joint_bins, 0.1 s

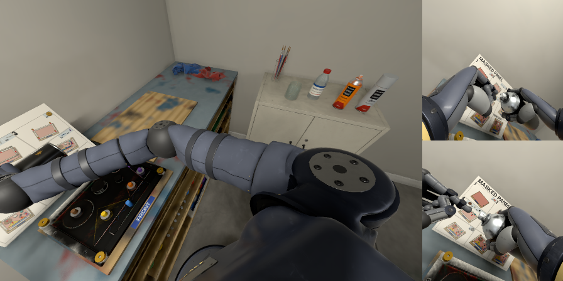R joints 75 -13 -88 66 15 -55 70, 608 271 1074, 42 20 -89, 77 45 46, 32, tips 12 23 122, 19 75 124, 4 65 124, -12 70 121, -28 102 103. L joints -8 58 -16 108 93 31 40, 554 340 1095, 75 -65 9, -62 -75 -25, 0, tips 21 -44 80, 17 -47 124, 6 -43 75, -10 -40 66, -22 -39 60. Torso joints 789. Base. Head -40 49. Camera 110 -50 1498, 50 -42 -75, -64 -77 0

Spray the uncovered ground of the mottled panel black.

128 128 128 128 128 128 128 44 128 128 128 128 128 128 128 128 128 128 128 128 128 128 128 128 128 128 128 128 128 128 0 128 128 128 128 128 128 128 128 128 128 128 128 128 128 128 128 128 128 128 128 128
